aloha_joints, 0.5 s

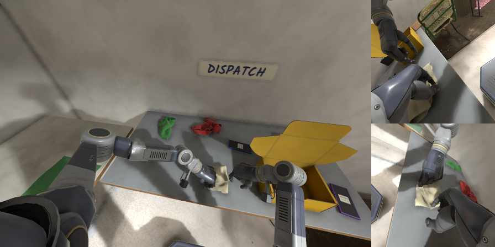R joints 32 12 -22 102 39 -97 -60, 423 -172 66, 0 0 -100, 49 87 0, 19, tips 15 23 124, 16 71 125, 7 44 74, -10 40 66, -21 39 59. L joints 24 71 -114 82 103 -33 -48, 410 -36 16, 0 -3 -100, 4 100 -3, 0, tips 14 -47 123, 15 -63 125, 7 -45 63, -10 -41 57, -22 -42 52. Torso joints 614. Base. Head 10 42. Camera 115 14 682, 73 13 -67, 17 -98 0
[0.413, 1.234, -1.990, 1.424, 1.805, -0.570, -0.837, 0.00, 0.014, -0.047, 0.123, 0.015, -0.063, 0.125, 0.007, -0.045, 0.063, -0.010, -0.041, 0.057, -0.022, -0.042, 0.052, 0.557, 0.212, -0.383, 1.782, 0.688, -1.694, -1.047, 0.20, 0.015, 0.023, 0.124, 0.016, 0.071, 0.125, 0.007, 0.044, 0.074, -0.010, 0.040, 0.066, -0.021, 0.039, 0.059, 0.614, 0.000, 0.000, 0.000, 0.175, 0.735]

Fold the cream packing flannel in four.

[0.642, 1.063, -1.902, 1.462, 1.943, -0.597, -1.172, 0.00, 0.016, -0.053, 0.121, 0.017, -0.055, 0.123, 0.007, -0.045, 0.062, -0.010, -0.043, 0.056, -0.021, -0.042, 0.051, 0.518, 0.239, -0.421, 1.728, 0.731, -1.711, -1.136, 0.20, 0.015, 0.023, 0.124, 0.015, 0.071, 0.125, 0.007, 0.044, 0.075, -0.010, 0.040, 0.067, -0.021, 0.039, 0.059, 0.614, 0.000, 0.000, 0.000, 0.175, 0.735]
